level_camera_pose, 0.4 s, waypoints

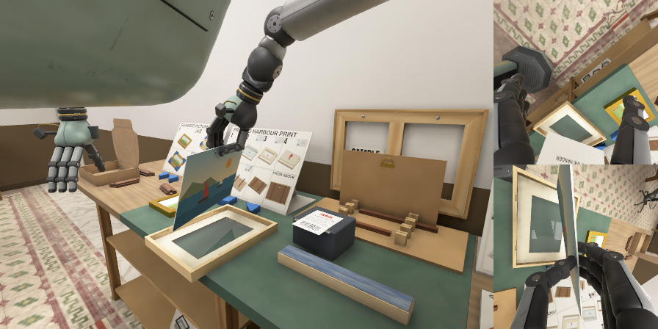R -70 115 642, -48 85 23, -76 -53 37, 0, tips 0 -7 143, 23 6 146, 0 6 146, -23 6 146. L -427 177 628, -1 100 1, -2 -1 100, 126, tips 0 84 140, 23 -82 142, 0 -83 142, -23 -82 142. Base. Camera 368, -1 24 97, 100 2 0
R483529411452585523424447537000t500500500i500500500m500500500r500500500 L393544407499600501498499600126t500500500i500500500m500500500r500500500 B500500500

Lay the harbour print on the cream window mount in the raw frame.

R482531410451584524425446538000t500525485i500482491m500485492r500482491 Lt500499500i500501500
